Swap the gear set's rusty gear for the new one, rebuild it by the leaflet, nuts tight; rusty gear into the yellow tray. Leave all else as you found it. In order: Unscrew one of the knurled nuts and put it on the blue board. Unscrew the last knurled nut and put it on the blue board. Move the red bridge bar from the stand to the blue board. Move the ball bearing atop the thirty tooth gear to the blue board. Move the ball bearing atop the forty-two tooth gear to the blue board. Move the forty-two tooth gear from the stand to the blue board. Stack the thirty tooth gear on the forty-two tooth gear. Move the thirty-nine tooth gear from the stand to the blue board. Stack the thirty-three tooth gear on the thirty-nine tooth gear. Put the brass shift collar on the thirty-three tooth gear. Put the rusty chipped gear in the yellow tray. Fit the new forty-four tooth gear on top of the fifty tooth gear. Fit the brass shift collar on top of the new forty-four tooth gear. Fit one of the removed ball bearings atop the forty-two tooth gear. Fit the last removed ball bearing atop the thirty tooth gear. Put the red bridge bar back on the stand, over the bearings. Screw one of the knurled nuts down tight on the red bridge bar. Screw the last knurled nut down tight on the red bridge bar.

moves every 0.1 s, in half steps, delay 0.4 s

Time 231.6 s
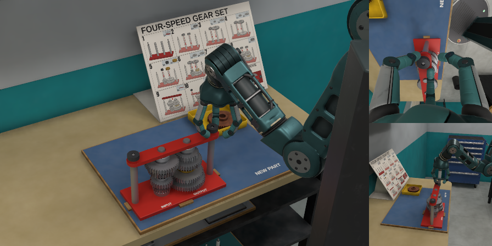C535 R528702531500600500501500400038t500472652i523514653m477513653e572677476

R467504497500494500500m506496497
R475500456501494501500m502499499
R475498432500494503500
R486498441500494503500i493496498m499501500
R518500474500494500500
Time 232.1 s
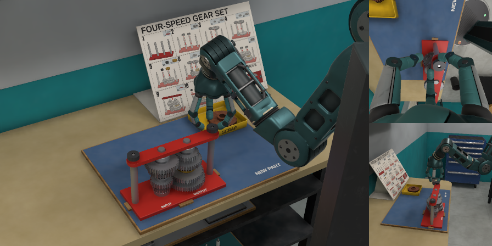C535 R520703539501600500507500400040t500473652i526515653m477514653e565675482

R550504502499494499500i499499499m499500500
R573504515499494499500
R563504520497496497500t500507498
R517500529500496500500t500508498
R474498541500494500500t500502500i501500501
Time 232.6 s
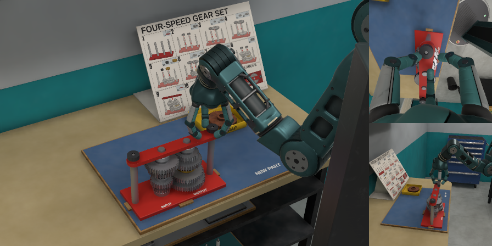C535 R520702529499600501513501401041t500467654i523513652m476514652e570677476

R452500551501494499500
R451502536501496499500t500499501m506497499
R467504495500496500500t500499500m507496499
R484500453501494501500m502499500
R487498428500494503500i496498499
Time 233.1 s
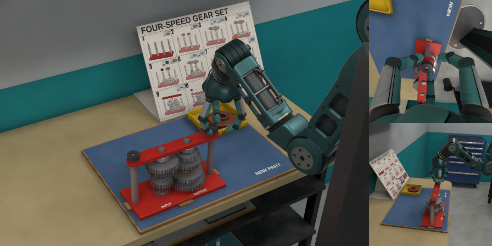C535 R523702537500600500519500402042t500474652i524514653m471517654e568676481

R496498439500494503500i493496498
R523500478500494500500
R547502510499494499500i499499499
R568504524499494499500
R559504527499496499500t500507498i501500500
